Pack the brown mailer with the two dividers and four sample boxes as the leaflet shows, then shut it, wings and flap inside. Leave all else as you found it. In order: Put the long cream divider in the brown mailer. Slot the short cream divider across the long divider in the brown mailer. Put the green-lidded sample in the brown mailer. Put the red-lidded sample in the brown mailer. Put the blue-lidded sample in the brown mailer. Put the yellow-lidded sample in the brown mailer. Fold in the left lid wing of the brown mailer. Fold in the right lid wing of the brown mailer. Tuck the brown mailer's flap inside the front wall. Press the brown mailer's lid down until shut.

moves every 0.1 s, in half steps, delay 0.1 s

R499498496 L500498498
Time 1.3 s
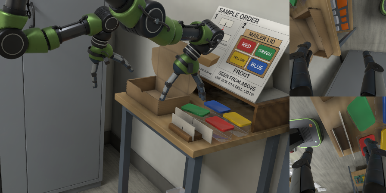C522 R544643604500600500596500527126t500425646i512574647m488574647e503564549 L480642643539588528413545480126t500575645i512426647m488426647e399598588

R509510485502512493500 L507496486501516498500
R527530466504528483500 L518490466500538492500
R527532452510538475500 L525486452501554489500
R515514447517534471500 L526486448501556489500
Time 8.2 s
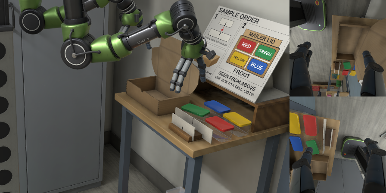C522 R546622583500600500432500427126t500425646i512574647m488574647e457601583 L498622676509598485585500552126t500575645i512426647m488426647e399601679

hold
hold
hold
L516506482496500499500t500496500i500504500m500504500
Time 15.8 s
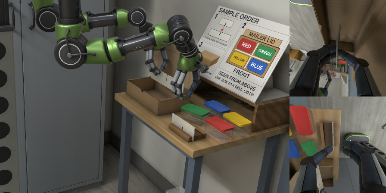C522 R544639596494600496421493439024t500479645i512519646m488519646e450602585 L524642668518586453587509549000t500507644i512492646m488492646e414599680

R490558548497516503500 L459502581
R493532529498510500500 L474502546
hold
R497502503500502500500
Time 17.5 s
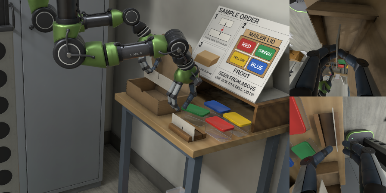C522 R543653603491599494416489447024t500479645i512519646m488519646e448602585 L518648681517587453587509548000t500507644i512492646m488492646e408600683

R496550499 L498582499
R496538501 L496564499
R496530501 L496544499
L498524500
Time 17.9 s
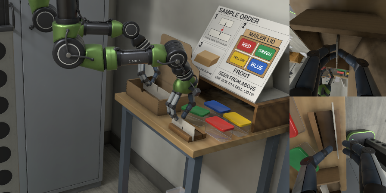C522 R543661603491599494416489447024t500479645i512519646m488519646e447602585 L518661681517587454587509548000t500507644i512492646m488492646e409600683

hold
hold
hold
hold
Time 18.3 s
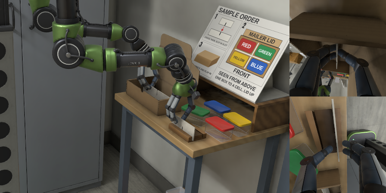C522 R543664603491599494416489447024t500479645i512519646m488519646e447602585 L518665681517587454587508548000t500507644i512492646m488492646e409600683

Rt500504500i500496500m500496500
hold
Rt500504500
Rt500504500i500496500m500496500
Rt500504500i500496500m500496500
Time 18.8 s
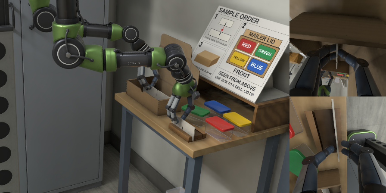C522 R543664603491599494416489447016t500483645i512516646m488516646e447602585 L518665681517587454587508548000t500507644i512492646m488492646e409600683

Rt500504500i500496500m500496500
Rt500504500i500496500m500496500
Rt500504500i500496500m500496500
Rt500504500i500496500m500496500
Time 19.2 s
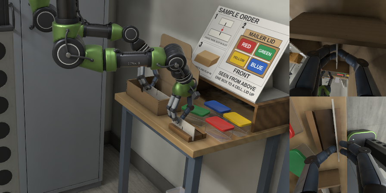C522 R543664603491599494416489447006t500488645i512511646m488511646e447602585 L518665681517587454587508548000t500507644i512492646m488492646e409600683

Rt500504500i500496500m500496500 Li500511495
Rt500504500i500496500m500496500
Rt500499500i500498500m500498500
Rt500502499i500498499m500498499
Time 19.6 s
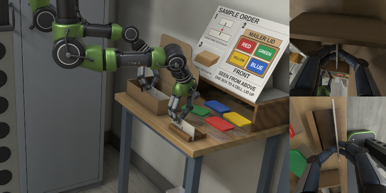C522 R543664603491599494416489447000t500491646i512508647m488508647e447602585 L518665681517587454587508548000t500507644i512492646m488492646e409600683

Rt500506497i500496498m500496498
R498492500t500509496i500495497m500495497
R498478500
R498452500i500495498m500495498
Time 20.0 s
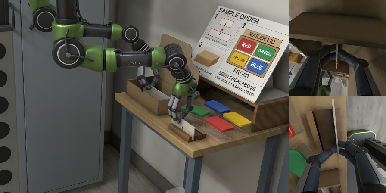C522 R543663603491599494416489447000t500491645i512507646m488507646e447602585 L518665681517587454587508548000t500507644i512492646m488492646e409600683

R498424499i500494498
R493410512500490500500m500494498
R486410533500470500500
R476430560500446500500
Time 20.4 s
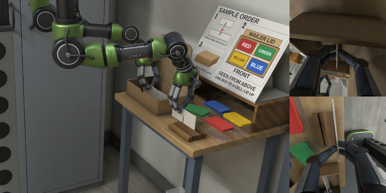C522 R543652604492599494417490445000t500492645i512507646m488507646e447602585 L518665681517587454587508548000t500507644i512492646m488492646e409600683

R465458583500426500500
R459482599500412502500
R457494606500404502500
R457498608500402502500
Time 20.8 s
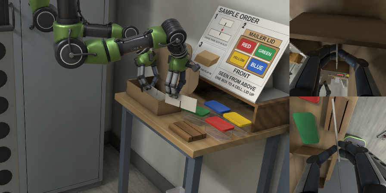C522 R537645617495599490446489417000t500492645i512507646m488507646e448602585 L518665681517587454587508548000t500507644i512492646m488492646e409600683

R457500608502402500500
R455500608502402501500
R455500608502402501500
R454500611500408502500 Lt500490496m500510496
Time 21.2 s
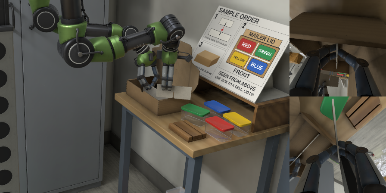C522 R531645635500599489498489401000t500492645i512507646m488507646e452602587 L518665681517587454587508548000t500507644i512492646m488492646e409600683

R454502611500420502500
R452504611500436502500
R453506609502450501500
R458512593502466500500
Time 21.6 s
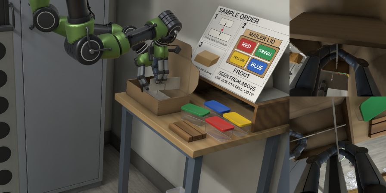C522 R524646653505599489541488409000t500492645i512507646m488507646e458601593 L518665681517587454587508548000t500507645i512492646m488492646e409600683

R468522568502478500500
R481522540
R490516517 L498498499
hold
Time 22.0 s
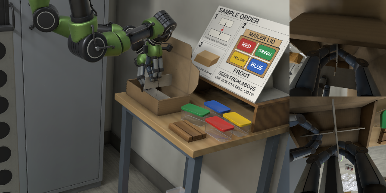C522 R520649664506599490552489415000t500492645i512507646m488507646e461600597 L518665682517587454587508548000t500507645i512492646m488492646e409600683

R498502500
hold
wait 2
R498498499500498500500
hold
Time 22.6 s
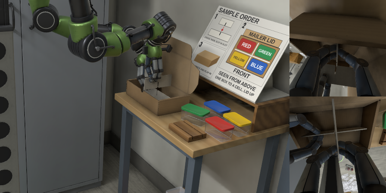C522 R519650665506599491552489415000t500492645i512507646m488507646e461600598 L518665681517587454587508548000t500507645i512492646m488492646e409600683

hold
hold
hold
R500504500
R500510500498500499500
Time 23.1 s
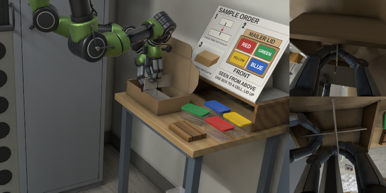C522 R519649665506599491553489416000t500492645i512507646m488507646e461600598 L518665681517587454587508548000t500507645i512492646m488492646e409600683

R500522500
R498532500
R498536500
R498534500
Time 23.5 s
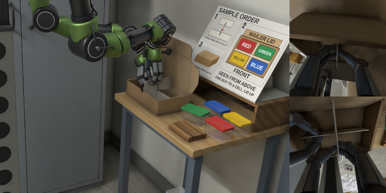C522 R520653665506599490553488416000t500492645i512507646m488507646e461600598 L518665681517587454587508548000t500507645i512492646m488492646e409600683

R498532500
R498528499
R498530499
R498530499
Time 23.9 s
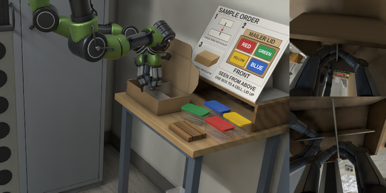C522 R520659665507599490553488416000t500492645i512507646m488507646e461600598 L518665681517587454587508548000t500507645i512492646m488492646e409600683

R498530499
R500526500
hold
hold
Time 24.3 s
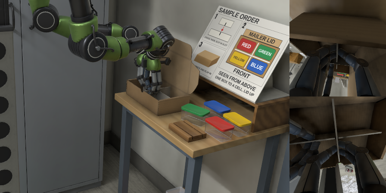C522 R520664665506599490553488416000t500492645i512507646m488507646e461600598 L518665681517587454587508548000t500507645i512492646m488492646e409600683

R498502499
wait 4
Rt500505498i500495498m500495498 Lt500492497i500509496m500507497
Rt500502499i500498499m500498499 Lt500497499i500503499m500502499
Rt500499500i500501500m500501500 Lt500501500i500499500m500499500
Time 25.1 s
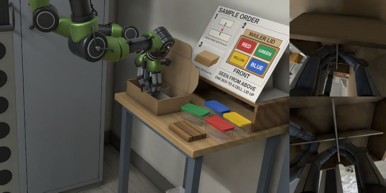C522 R520664665506599490553488416000t500492645i512507646m488507646e461600598 L518665681517587454587508548000t500507645i512492646m488492646e409600683

Rt500498500i500502500m500502500 Lt500502500i500498500m500498500
Rt500497500i500503500m500503500 Lt500503500i500497500m500497500
Rt500496500i500504500m500504500 Lt500503500i500497500m500496500
Rt500493500i500506500m500506500
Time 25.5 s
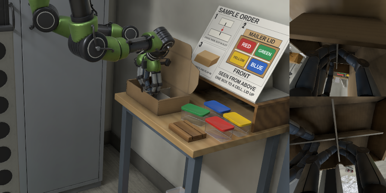C522 R520664665506599490553488416003t500490645i512509646m488510646e461600598 L518665682517587454587508548002t500510645i512490646m488491646e409600683

Rt500492500 L500498498m500496500
Rt500491501
Rt500492501
R499496502t500493501i500501500 L499496496m500497501
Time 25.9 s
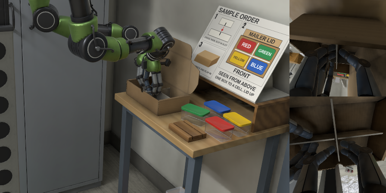C522 R520664664506599490553489416013t500485644i512515646m488515646e461600598 L518665682517587454588508548006t500512645i512488646m488489645e409600683

R499480502t500494501 L494484501m500497501
R499458502 L487468507m500496501
R499428490 L474448519
R499406473 L461432533
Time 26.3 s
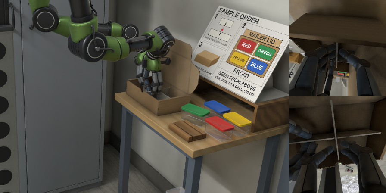C522 R520662664506599491553489416019t500480645i512516646m488515646e461600598 L517663682517587453588508548007t500512645i512488646m488487646e408600683

R498400461t500503500 L445420545t500502500m500501501
R497408457t500505500 L437414551m500502500
R498438469 L430414557500498500500i500499500m500502500
R499466482 L431414563500496502500t500501500
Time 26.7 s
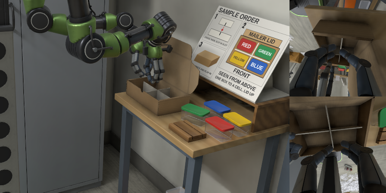C522 R520647660507599491553488416018t500480646i512516646m488515646e459600595 L510651689518587454587508548009t500513645i512488646m488486647e401601683

L438416572501488506500
L444418578501482510500
L452420587501472512500
L457422589500466515500
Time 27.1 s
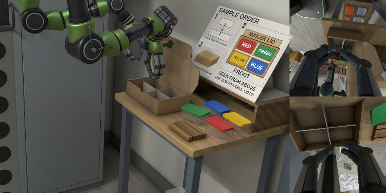C522 R520643657507599490553488416016t500483646i512516646m488515646e459601595 L500637700518588455584509553010t500514645i512487646m488487646e396602682

L462424592500462516500
L464426594501462518500
L468434585502464516500
L473442573502470514500
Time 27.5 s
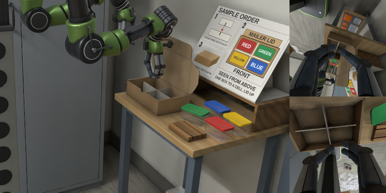C522 R520643657507599490553488416016t500483646i512516646m488515646e459600595 L493625715520589459571516568010t500514645i512487646m488487646e399601685

L481462546502480510500
L489478523501490506500
hold
hold
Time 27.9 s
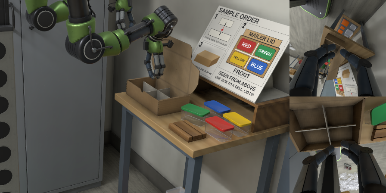C522 R520643658507599490553488416016t500483646i512516646m488515646e459601595 L490618725520591462560519578010t500514645i512487646m488487646e403600689

hold
hold
hold
hold
R500500498 L500500498
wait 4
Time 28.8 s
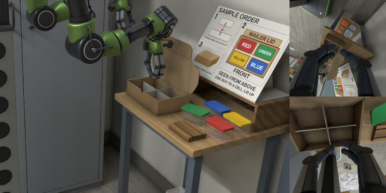C522 R520643657507599490553488416016t500483646i512516646m488515646e459601595 L490617725519591463560519578010t500514645i512487646m488487646e403600689

hold
R505496486500480485500t500492500i500509500m500509500
R510494473500456469500t500483500i500517500m500517500
R518492456498430453500t500476500i500524500m500524500
R523490445496412443500t500474499i500527500m500527500
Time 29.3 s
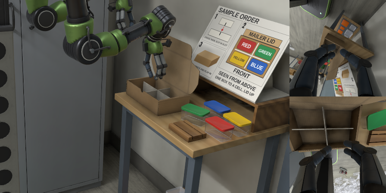C522 R521643655517598492562482424038t500472646i512527647m488526647e457601594 L490618725519591463560519578010t500514645i512487646m488487646e403600689

R527490435493400440500t500473500i500528500m500528500
R532488430491394438500t500475500i500525500m500526500
R535488425483392442500
R536486423478390446500t500492499
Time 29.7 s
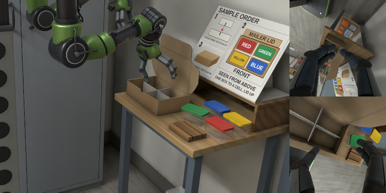C522 R527641645550586508583455467102t500440646i512559647m488559647e447602586 L490617725519591463560519578010t500514645i512487646m488487646e403600689

R538484422471390452500
R542484421464388457500
R549488424458388465500
R556494430452388475500
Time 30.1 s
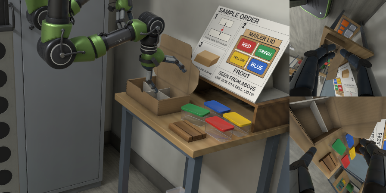C522 R534638633560574531570433526111t500435645i512563647m488564647e438601580 L490617725519591463560519578010t500514645i512487646m488487646e403600689

R566502444449388486500
R570510459447388493500
R571518478446390491500
R566520492447390487500
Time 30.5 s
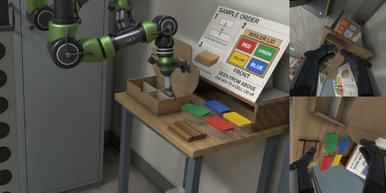C522 R544639624542580543530443577112t500435645i512563647m488564647e444602584 L490617725519591463560519578010t500514645i512487646m488487646e403600689

R556522502448390480500
R552522510447390478500
R547524515444390481500
R546522517441394486500
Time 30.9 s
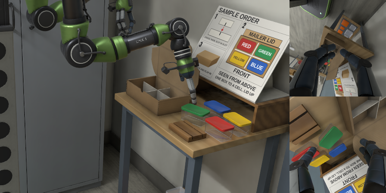C522 R553643624524589538471469591112t500435645i512563647m488564647e454602588 L490617725519591463560519578010t500514645i512487646m488487646e403600689

R541520516442406492500
R535516516448422497500
R521510509465450499500
R510504506481474499500
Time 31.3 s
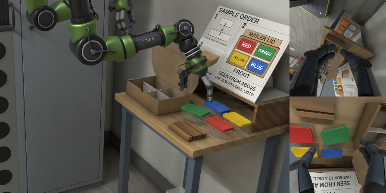C522 R560647627512598518428496569112t500435645i512563647m488564647e461600592 L490618725519591463560519578010t500514645i512487646m488487646e403600689

hold
hold
R498498499
hold
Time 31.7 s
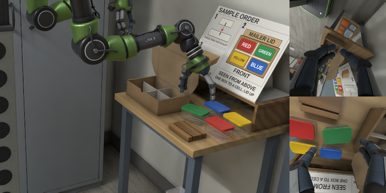C522 R560647627511598513423500564112t500435645i512563647m488564647e463600593 L490617725519591463560519578010t500514645i512487646m488487646e403600689

hold
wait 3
R498516499m500499500
R498534499500502500500
R496554499
